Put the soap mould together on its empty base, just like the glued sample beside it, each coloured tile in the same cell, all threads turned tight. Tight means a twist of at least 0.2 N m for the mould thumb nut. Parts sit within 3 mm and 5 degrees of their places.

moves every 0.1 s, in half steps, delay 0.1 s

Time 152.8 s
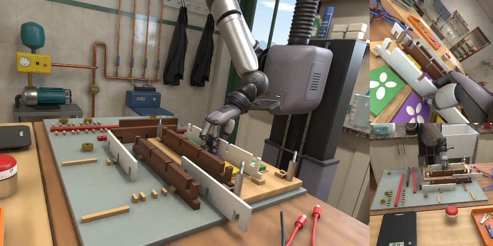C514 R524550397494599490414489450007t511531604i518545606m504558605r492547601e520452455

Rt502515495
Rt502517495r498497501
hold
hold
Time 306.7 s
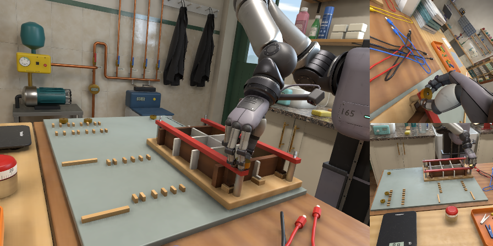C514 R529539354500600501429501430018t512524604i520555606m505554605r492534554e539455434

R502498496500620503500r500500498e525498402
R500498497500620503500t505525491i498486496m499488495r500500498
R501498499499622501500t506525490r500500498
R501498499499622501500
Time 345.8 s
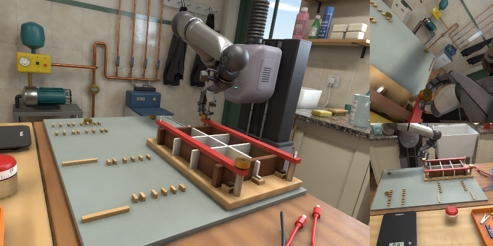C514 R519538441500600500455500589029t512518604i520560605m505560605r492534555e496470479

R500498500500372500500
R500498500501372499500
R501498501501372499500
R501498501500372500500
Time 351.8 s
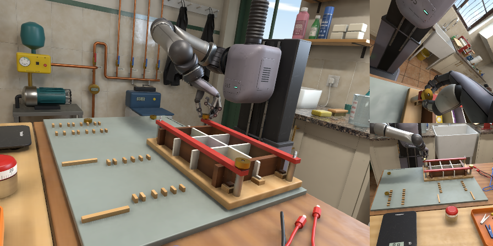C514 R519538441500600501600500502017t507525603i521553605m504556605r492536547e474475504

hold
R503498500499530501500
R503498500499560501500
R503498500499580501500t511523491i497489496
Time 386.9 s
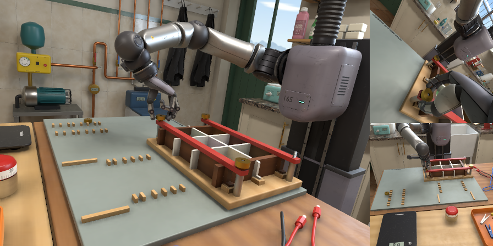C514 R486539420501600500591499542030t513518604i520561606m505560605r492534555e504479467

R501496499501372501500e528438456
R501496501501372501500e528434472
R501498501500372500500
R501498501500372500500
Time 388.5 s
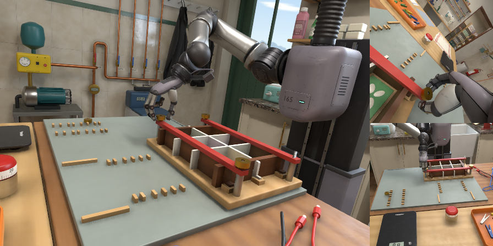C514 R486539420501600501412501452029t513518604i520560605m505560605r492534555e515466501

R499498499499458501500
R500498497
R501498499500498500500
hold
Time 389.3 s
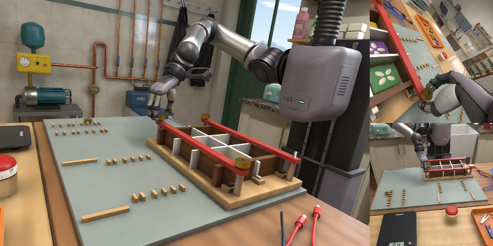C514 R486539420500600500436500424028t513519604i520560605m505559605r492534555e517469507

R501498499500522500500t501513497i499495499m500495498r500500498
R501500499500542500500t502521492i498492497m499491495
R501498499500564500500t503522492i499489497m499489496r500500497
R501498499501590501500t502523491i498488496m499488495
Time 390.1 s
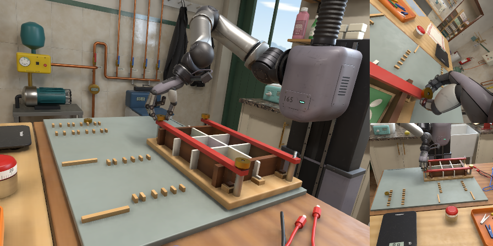C514 R486539420501600501401501488019t513524604i520555605m505555605r492534551e514461491

R500498500501622501500t502524491i498490497m499490496r500500498
R500498500501622501500r500501498
R501498501501622501500
R501498501500622500500m500490496r500501499
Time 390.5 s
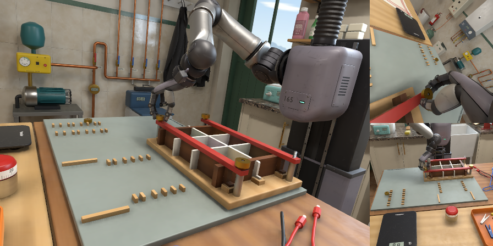C514 R486539419500600500420500559019t512523604i520555605m505555605r492534549e512460472

R501498501500622500500
R501498501500622500500
R503498503500622500500r500501499
R503498503500622500500
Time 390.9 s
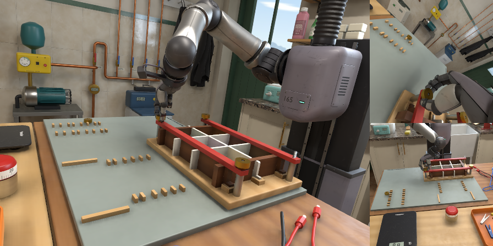C514 R486539419500600500482500598019t512524604i520554605m505555605r492535548e511464461

R503498503500614500500
R503498503500580500500
hold
hold
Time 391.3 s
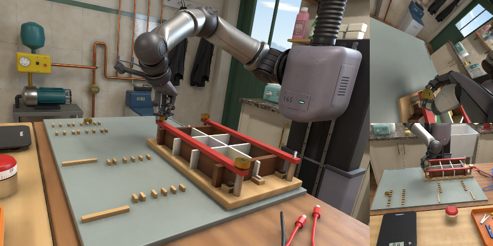C514 R486539419500600501548499588019t511524604i520554605m505555605r492536547e509470458

hold
hold
R503498503499544501500
R503498503499590501500
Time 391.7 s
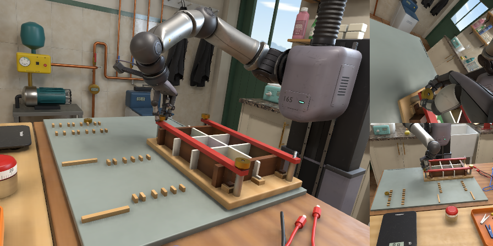C514 R486539419500600501553499585019t511523604i520554605m505555605r492536547e509470458

R503498503497620500500
R501498501499620499500
R503498500499586499500
R503498500t506524491
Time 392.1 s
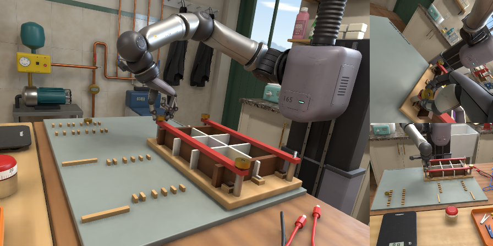C514 R486539420500600501592500540019t511524604i520554605m505555605r492536547e507472464

hold
hold
hold
R503498500499544501500e495510542
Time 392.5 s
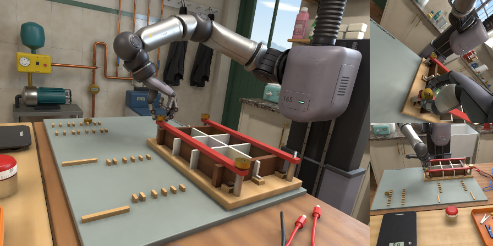C514 R486539420501600501598499522019t511524604i520554605m505555605r492536547e506473466

R503498500499590501500e489528587
R503498503499620501500e495528617
R501498501500620500500
R501498499500586500500
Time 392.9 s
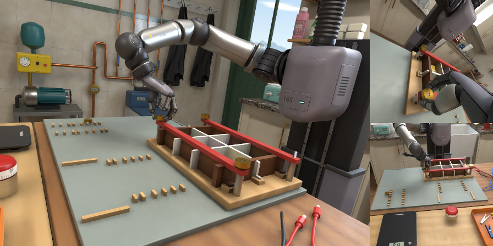C514 R486539420500600500598500480018t510524604i520554605m505556605r492536547e505476478

Rt508523491m499487494
hold
hold
Rt510523491m500488495
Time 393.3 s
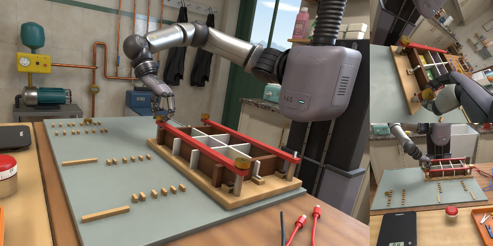C514 R486539420500600501584500445018t508525603i520554605m504556604r492536547e506476487

R503496497499508501500
R501498499499538501500
R501498499500572500500
R503498500500596500500t511523492
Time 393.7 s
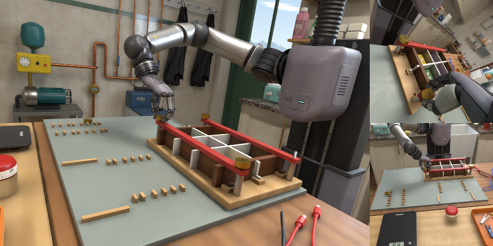C514 R486539420500600500580500440017t509525603i521554605m504555604r492536547e507476489

R501496499500598500500
R500496497499568501500
R503498497500534500500
R504498499t512522491i497489496m500489496
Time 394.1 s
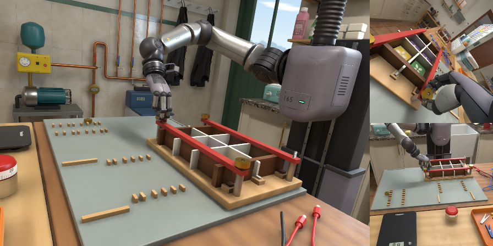C514 R486539420500600500537500407017t509525604i521555605m504555604r492536547e512473500

hold
hold
R504496499t507512497i499494499m500494498
R503490500t500501500i501500500m499500500
R503476500t500499500i501502500m500502500
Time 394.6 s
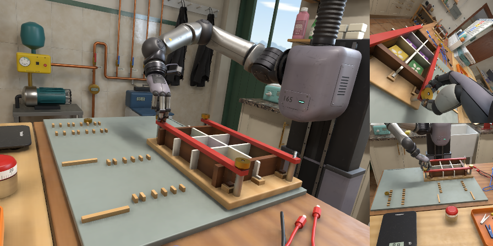C514 R486539420500600500534500406018t509525604i520555605m505555605r492536547e512472501

R503462500t501498500i500503500m500503500
R503456500500498500500t501497500i500503500m500503500
R499462501500488500500t501491500i500507500m500507500r500499502
R487474506500460500500t502492500i500505500m500505500r500499504
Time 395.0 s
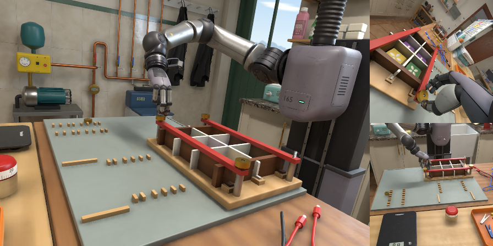C514 R486534420500600500534500406023t509523604i521558605m505558605r492536547e513471501

R474486513500430500500t503495500i499503500m501503500r500499504
R465494518500404500500i499501500r500499505
R461498519500388500500r500499504
R461498519500380500500m500501500r500499504
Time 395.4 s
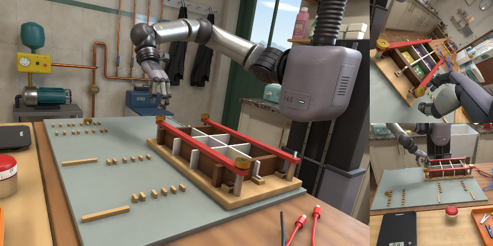C514 R482530422500600500565501424035t511515604i520563605m505563605r492535551e509473494

R461498519501378499500t501500500
R461498522501380499500
R461498522501380499500
R459500523500382500500e506506398
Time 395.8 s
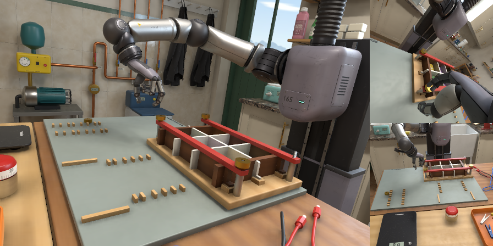C514 R474530426500600500599500488036t512515604i520563605m505564605r492534555e505477474

R459500523501382501500e514488407
R455496524501382501500e521478430
R450494528503380503500
R443496532501380501500
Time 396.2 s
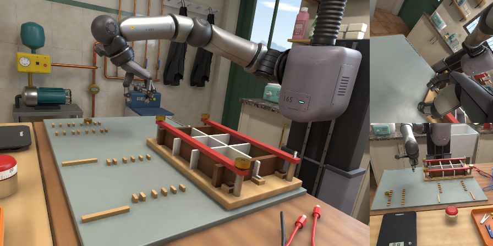C514 R467531430501600499581500558036t512515604i520563605m505564605r492534555e506477458

R437498538501380501500
R427496541501380501500
R418496546500380503500
R408496550500384503500
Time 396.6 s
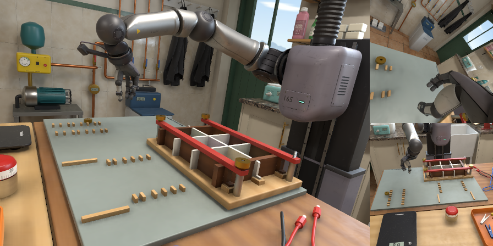C514 R455530436502600500521500598036t512515604i520563605m505564605r492534555e508472459

R401496554500392503500
R395498556500408503500
R395504556500424503500
R409528549500444503500
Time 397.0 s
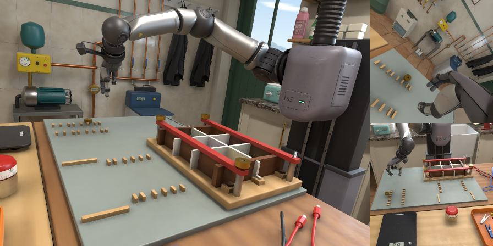C514 R438530445502600500456501590036t512515604i520563605m505564605r492534555e507470469

R430556539500460503500
R459580523500478503500
R481592512
R496580504
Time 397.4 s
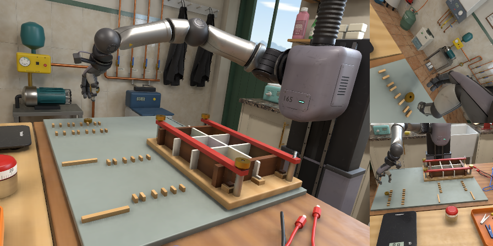C514 R424539453502600501433501574036t512515604i520563605m505564605r492534555e504477472

R500560500
R501532499
R503514500
hold
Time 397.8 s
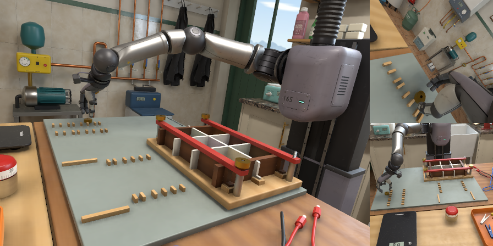C514 R423551453501600501432500574036t512515604i520563605m505564605r492534555e503484470

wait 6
R503496500
hold
hold
hold
R504506499
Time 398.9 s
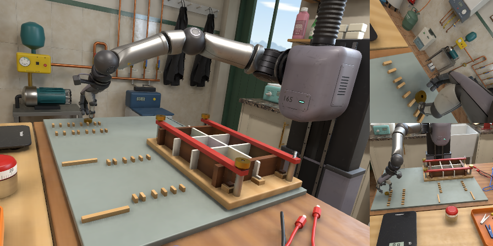C514 R423552453501600500432500574036t512515604i520563605m505564605r492534555e503484471

R504514499
R504522499
R503520497
R503514497
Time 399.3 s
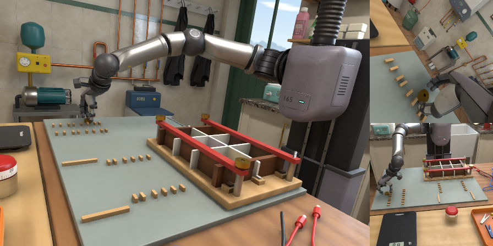C514 R424555453501600500433500574036t512515604i520563605m505564605r492534555e503485470

hold
hold
hold
Rt500504500i500497500m500496500
Rt500510500i500490500m500489500
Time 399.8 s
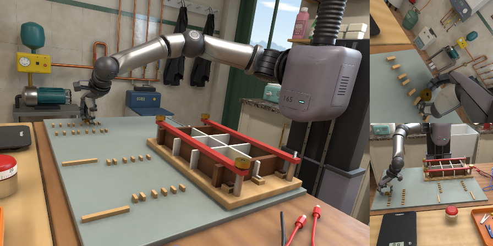C514 R424556453501600500432500574036t512515604i520563605m505564605r492534555e503486470

Rt500505500i500498500m500498500
Rt500501500i500499500m500498500
Rt500499500i500499500m500499500
R503498500t501508498i500494499m500494498r500500499
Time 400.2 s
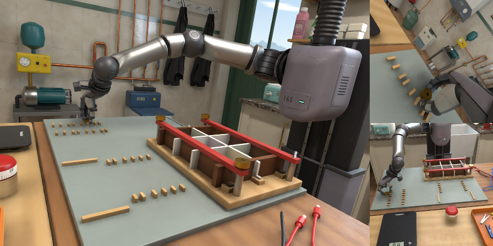C514 R424556453501600500432500574025t512521604i520559605m505559605r492534555e503486470

Rt502516496i499491498m500491497r500500497
Rt500499500i500500501m500499500r500500501
Rt500505499i499497499m500498500r499500500
Rt501513496i499493498m500495498r500501498
